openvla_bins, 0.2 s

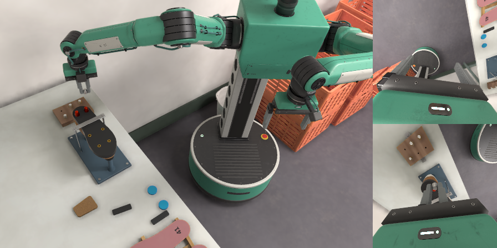R -390 -133 1233, -7 64 77, 95 -18 24, 16. L 303 2 990, -7 63 77, -100 -2 -8, 110. Base. Camera 1125, 7 -64 -77

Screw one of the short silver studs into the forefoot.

148 154 107 132 99 93 22 128 128 128 128 128 128 255 128 128 128
